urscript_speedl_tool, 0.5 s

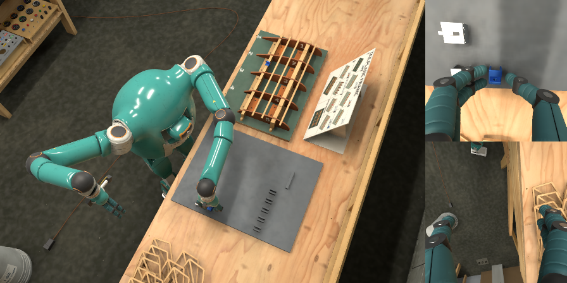R -493 1445 476, 5 100 -1, 84 -5 -54, 126, tips 0 -75 146, 12 74 147, -12 74 147. L -105 1647 522, 0 100 0, 90 0 -43, 28, tips 0 23 146, 12 -22 146, -12 -22 146. Base. Camera 1681, -5 89 45, 100 6 0

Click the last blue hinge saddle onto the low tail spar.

speedl(in_tool([0.000, 0.000, 0.000, 0.00, 0.00, 0.00]), a=5) # right
rq_move(0) # right
set_thumb([0.000, 0.000, 0.000]) # right
set_index([0.000, 0.000, 0.000]) # right
set_middle([0.000, 0.000, 0.000]) # right
speedl(in_tool([0.000, 0.000, 0.007, 0.00, 0.00, 0.00]), a=5) # left
rq_move(218) # left
set_thumb([0.000, -0.009, 0.001]) # left
set_index([0.000, 0.010, 0.000]) # left
set_middle([0.000, 0.010, 0.000]) # left
set_base([0.000, 0.000, 0.000])
